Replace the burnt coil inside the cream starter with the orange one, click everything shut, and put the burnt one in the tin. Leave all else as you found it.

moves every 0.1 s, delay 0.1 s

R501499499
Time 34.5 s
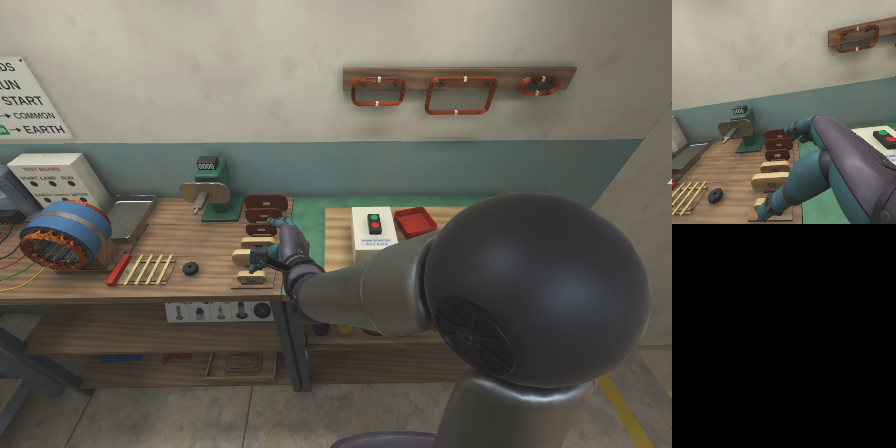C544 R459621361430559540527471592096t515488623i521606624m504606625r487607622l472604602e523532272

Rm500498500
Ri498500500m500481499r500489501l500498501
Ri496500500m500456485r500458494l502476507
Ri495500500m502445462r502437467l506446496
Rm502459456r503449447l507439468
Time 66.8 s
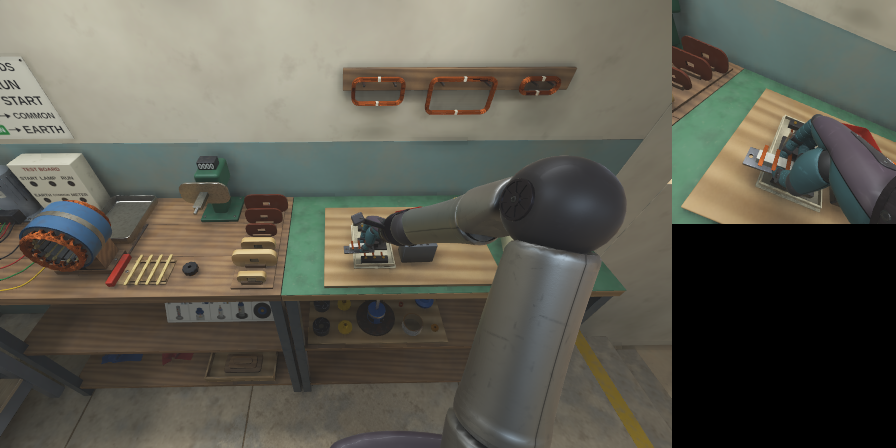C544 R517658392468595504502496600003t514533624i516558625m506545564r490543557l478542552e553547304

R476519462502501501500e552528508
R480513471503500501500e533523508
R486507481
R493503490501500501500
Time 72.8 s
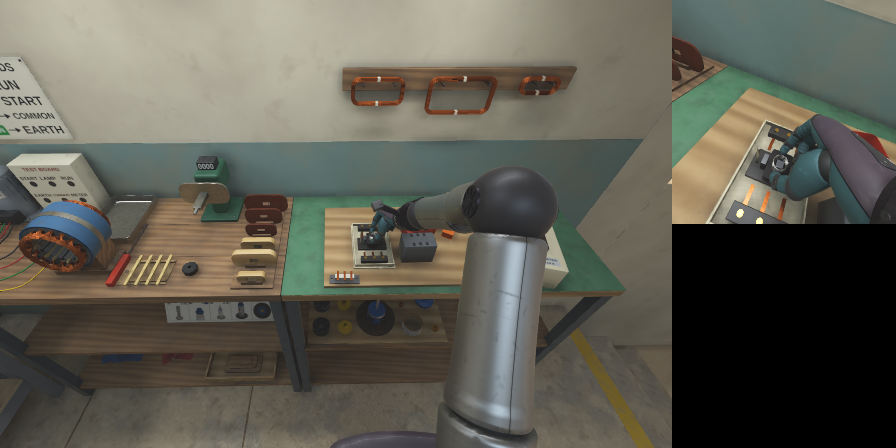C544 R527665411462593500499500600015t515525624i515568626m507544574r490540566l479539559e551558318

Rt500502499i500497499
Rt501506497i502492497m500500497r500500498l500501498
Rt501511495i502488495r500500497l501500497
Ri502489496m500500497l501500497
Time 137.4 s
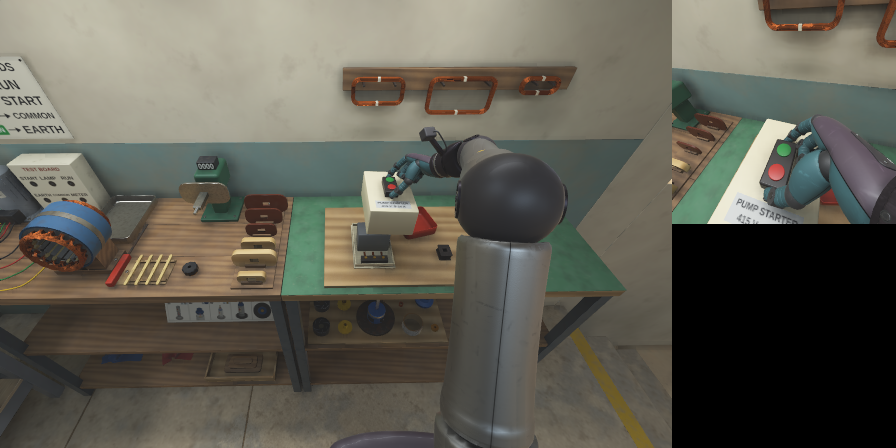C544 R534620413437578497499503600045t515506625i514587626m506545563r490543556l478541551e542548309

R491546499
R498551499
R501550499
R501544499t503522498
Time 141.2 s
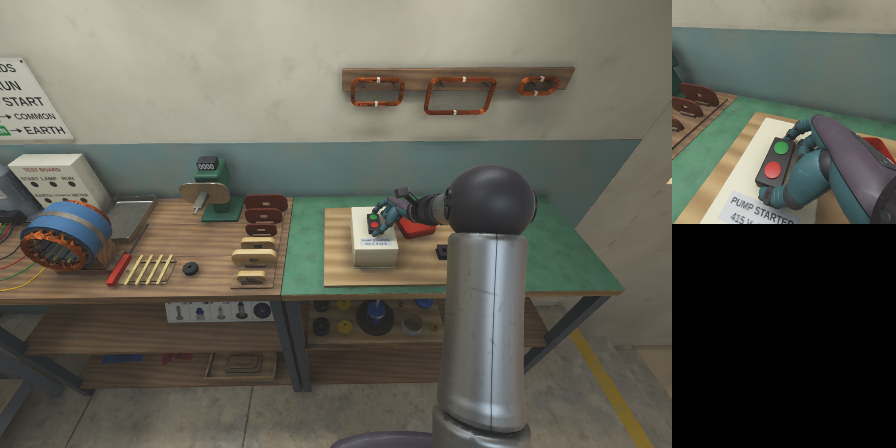C544 R528653412440580501498498600045t521505624i517586625m506545563r490543556l478541551e544558320

R500493498t498524499
R501494498
Rt502523499
hold
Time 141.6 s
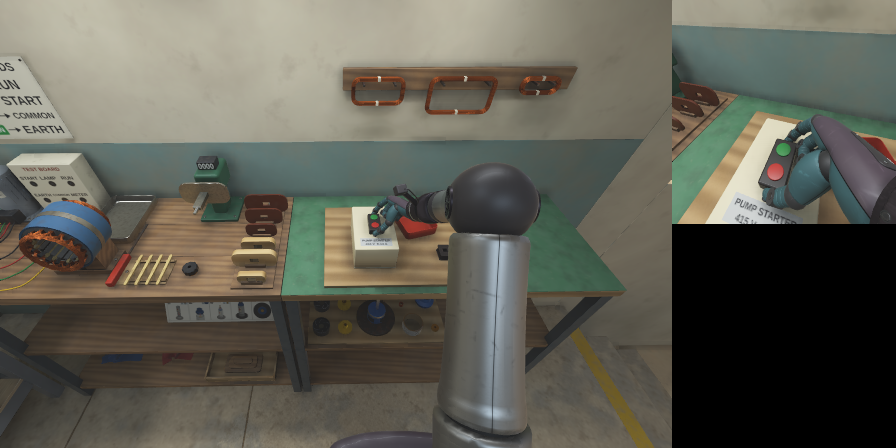C544 R528652411441580500499500600045t516506625i514587625m506545563r490543556l478541551e544557317

hold
R501497499t501511500i501489500
R501498499t500499500i500499500
Rt500498500i500502500
Rt500496500i500504500
R501491498t500492500i500509500m500499503r500499502l500499502
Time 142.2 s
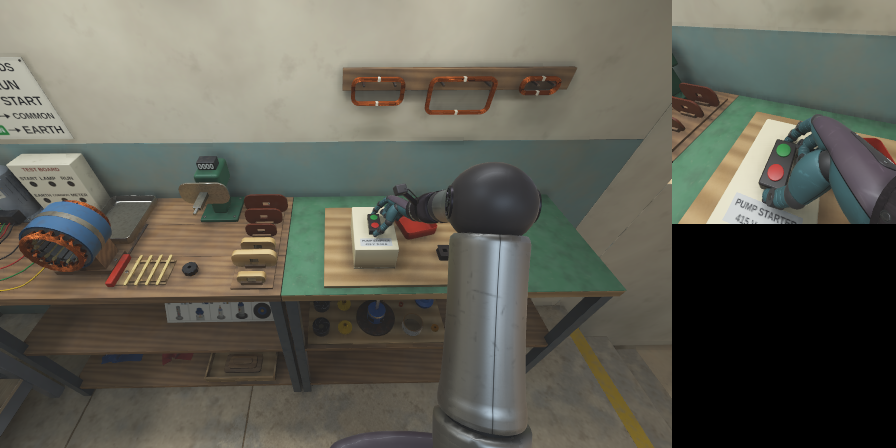C544 R528652411441580500499499600048t516504625i514588625m506545563r490543556l478541551e544556317

R502482498i501508500m500499506r500500504l500499504
R509474497500500499500t500496500i501505500r500499504l500499503
R520474495500500498500t499505500i501494500m500500509r500498508l501498507
R537488492500500496500t499511500i500488500
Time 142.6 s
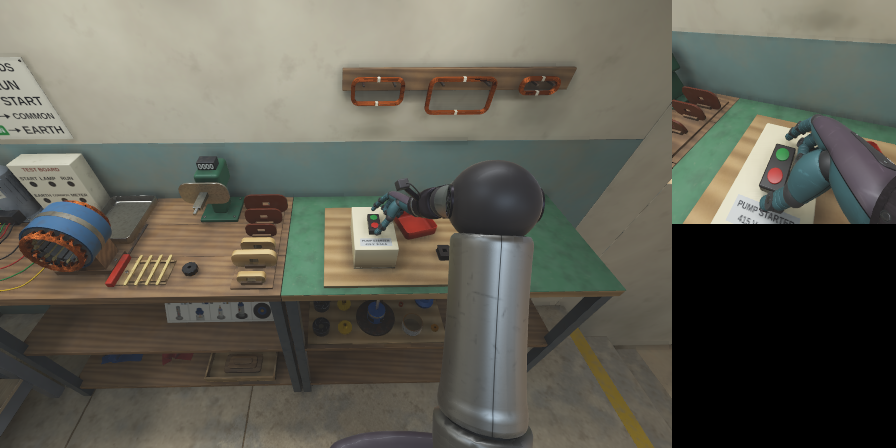C544 R529647411441581500499499600059t515496625i515597625m506544568r490543559l478540554e543554315

R551504489500500495500i500489500
R561517487500500494500t500508500i500496500
R565522486500500493500t500502500i500497500
R566523486500500493500t500502500e527512506
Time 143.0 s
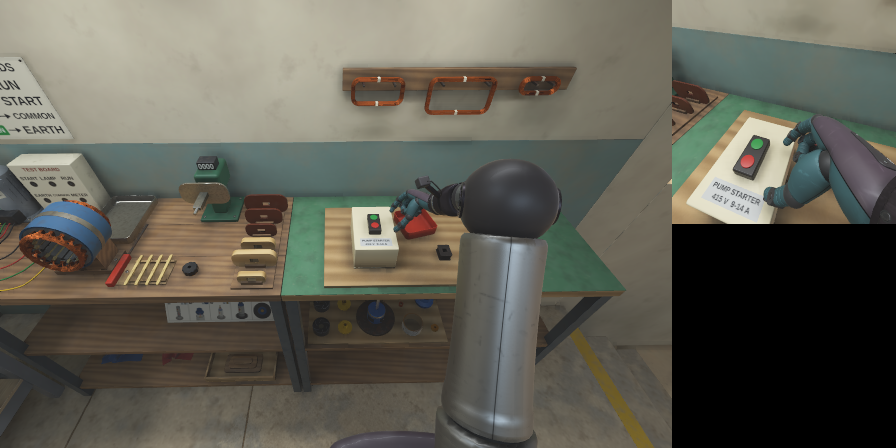C544 R544646408445584500499499600043t515507625i515585626m506544574r490541566l479539560e547554314

R566524486500500493500i500497500m500500499l500501499
R566523486500500493500t501509500i501490500m500500497r500500498l500501498
R563522486500500493500t500501500i500497500m500500499r500499500l500501500
R552518488500500494500i500503500m500500501r500500501l500500501
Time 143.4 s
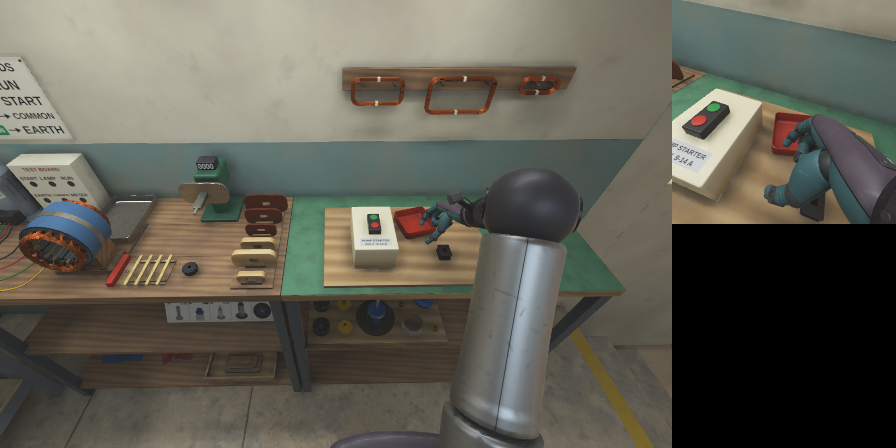C544 R567654403452588500499500600037t515510625i515581626m506544573r490541565l479539559e556558316

R538513491
R522508495
R510503497
R502501498500500499500
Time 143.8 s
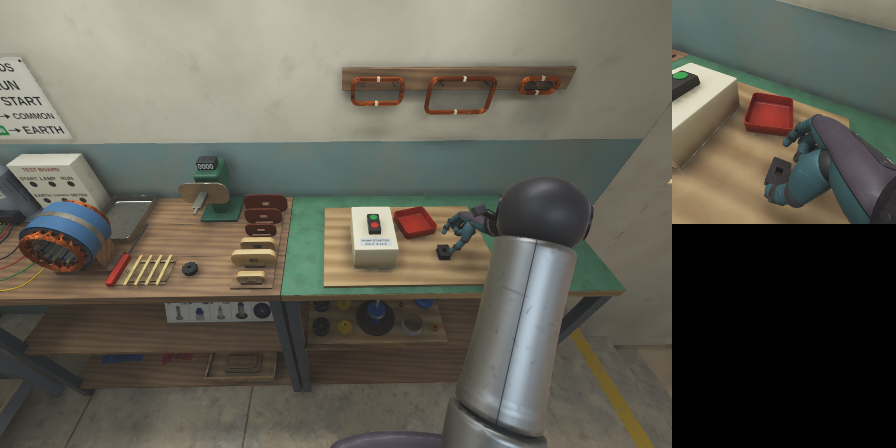C544 R582660400457590500499500600039t515510625i515584626m506544574r490540566l478539560e562562318

R500499499
hold
hold
hold
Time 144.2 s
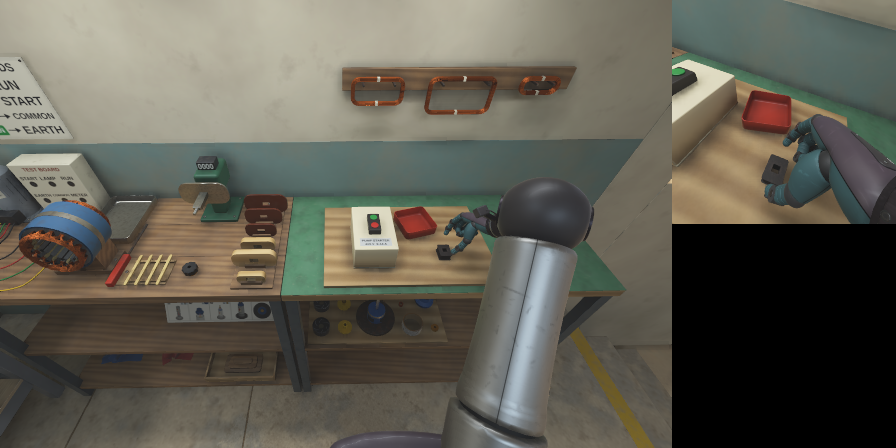C544 R583660400458591500499500600039t515510625i515584626m506544574r490541566l478539560e562562318

hold
R499499500
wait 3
R499503500
R499507501
R498514502
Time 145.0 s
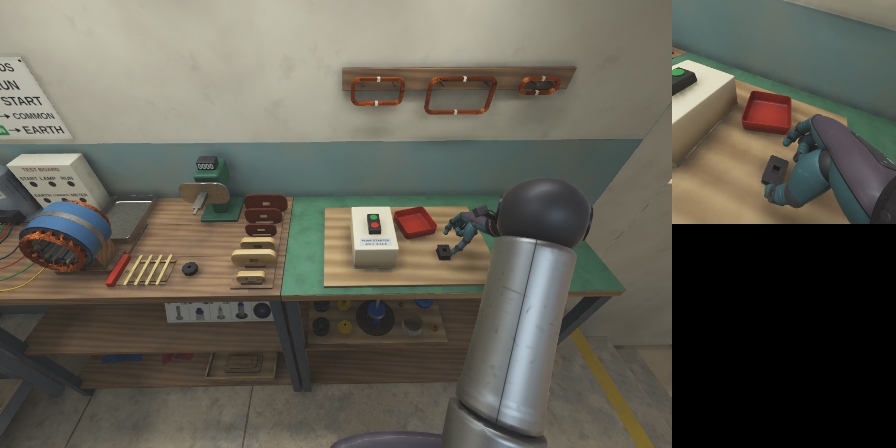C544 R583660400458591500499500600039t515510625i515584626m506544574r490541566l478539560e562562318

R498519503500501500500
R498522502
R499522501
R500518499
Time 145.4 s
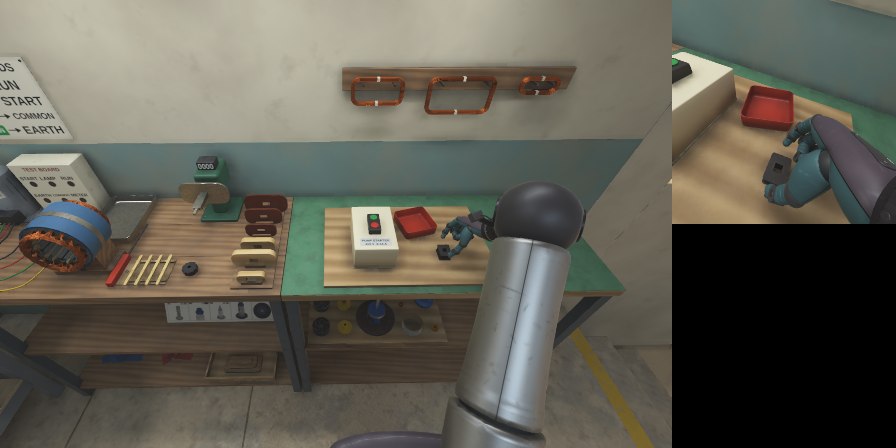C544 R582666401458591500499500600039t515510625i515584626m506544574r490541566l478539560e563566321

R500514499
R500508499
hold
hold
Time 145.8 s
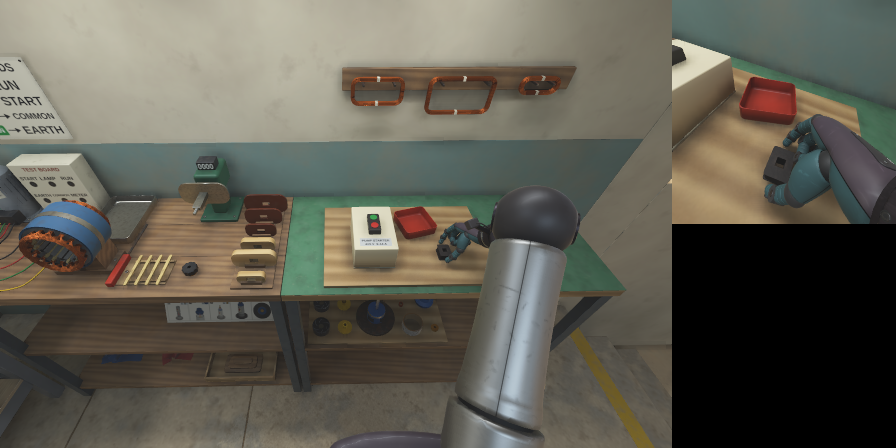C544 R582672401458591500500500600039t515510625i515584626m506544574r490541566l478539560e564569322

Rt500504500i500495500
Rt500511500i500489500
Ri500488500
Rt500510500i500495500
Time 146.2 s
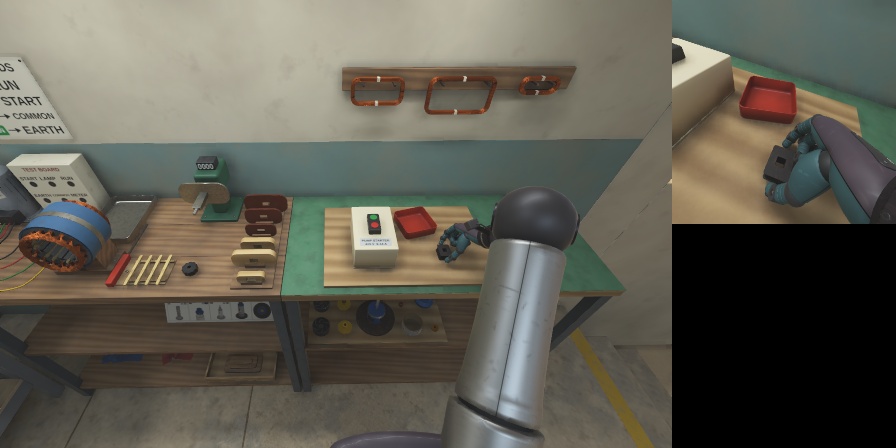C544 R582672401458591500500500600036t515511625i515581626m506544574r490541566l478539560e565569322

Rt500500499i500497499
Rt501507498i501490498m500500498r500500498l501500498
Rt501513497i502483496m500500497r500500497
Rt502517497i502483497m500500497l501500497
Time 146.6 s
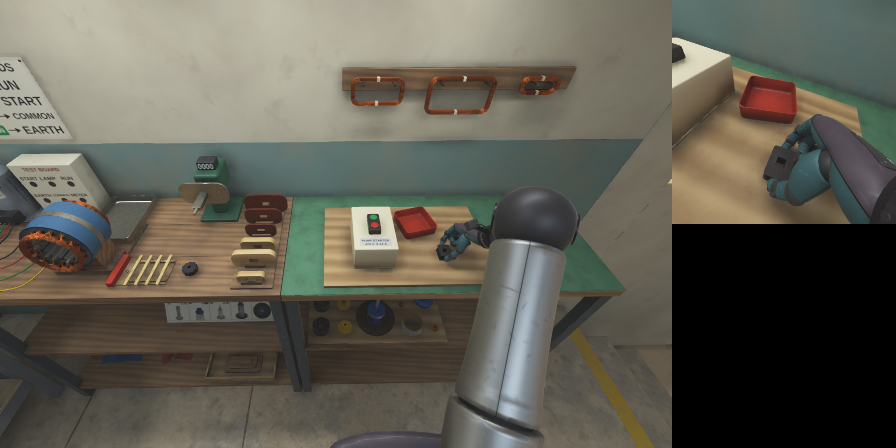C544 R582672401458591500500500600027t515517624i515574625m506544573r490541565l479539559e565569322

Rt502518497i502483497m500500497r500500497
Rm500500497r500500497l501500497
Ri502483496m500500497r500500497
Rm500500497r500500497l500500498
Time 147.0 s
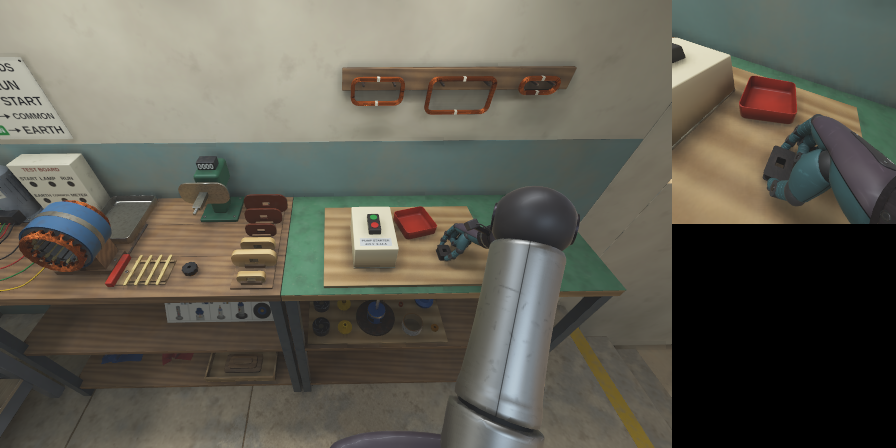C544 R582672401458591500500500600026t515518624i515573625m506544569r490540562l479539556e565569322

Rm500500497r500500497l500500498
hold
R499497499m500500497r500501497l500501498
R499489499e501495496
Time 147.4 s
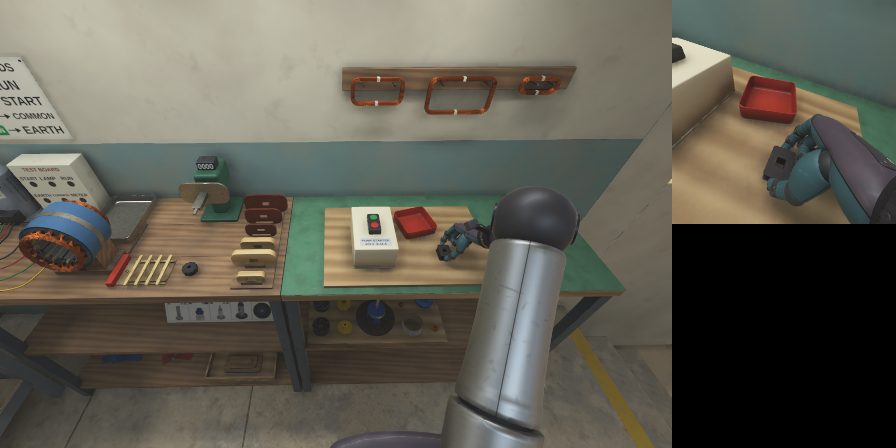C544 R582672401458591500500500600026t515517624i515573625m506544566r491540559l479540553e565569322

R499480500
R497472504m500501498r499501499l500501499
R494470510501502500500
R489475518500508500500
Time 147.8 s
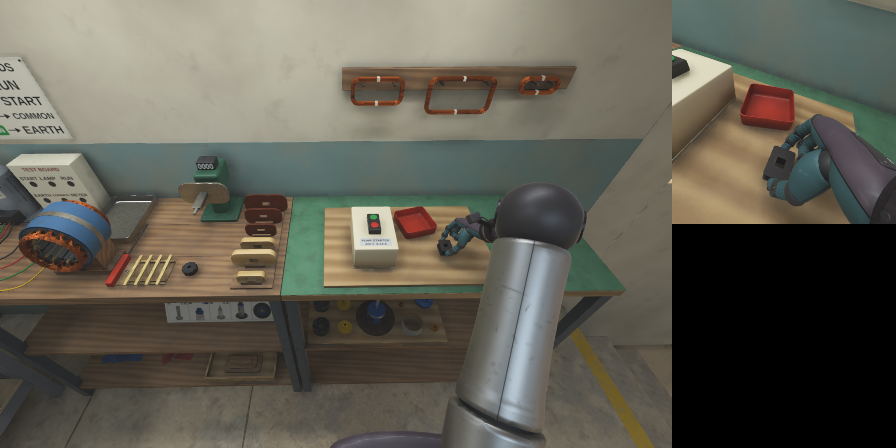C544 R581666402458591500500500600026t515517624i515573625m506544563r490541557l478541552e564566320

R484480526500514500500r500502499l500501499
R478484536500519500500
R473485544501523500500
R470485547501524500500
